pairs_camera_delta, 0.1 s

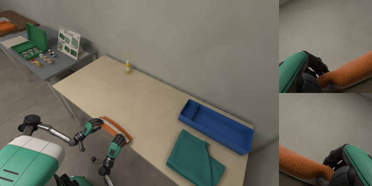R -148 317 964, 31 -40 86, 23 -85 -48, 20, tips 16 32 123, 20 66 124, 4 68 124, -12 66 122, -27 67 109. L -290 241 1033, 74 -16 66, -24 85 47, 21, tips 16 -31 123, 21 -65 125, 4 -68 125, -13 -66 122, -27 -66 109. Base. Camera 1761, 1 -68 -74

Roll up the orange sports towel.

R: position x=+0 y=-2 z=-2 rotation rx=-1.0 ry=-0.5 rz=+0.4 grip=-15 thumb thumb_x=+0 thumb_y=+4 thumb_z=-1 index index_x=+0 index_y=-3 index_z=+0 middle middle_x=+0 middle_y=-1 middle_z=+0 ring ring_x=+0 ring_y=-1 ring_z=+0 little little_x=+0 little_y=-1 little_z=+0 | L: position x=+0 y=-2 z=-2 rotation rx=-1.0 ry=-0.7 rz=+0.6 grip=-16 thumb thumb_x=+0 thumb_y=-6 thumb_z=-2 index index_x=+0 index_y=+4 index_z=-1 middle middle_x=+0 middle_y=+3 middle_z=-1 ring ring_x=+0 ring_y=+3 ring_z=+0 little little_x=+0 little_y=+2 little_z=+0
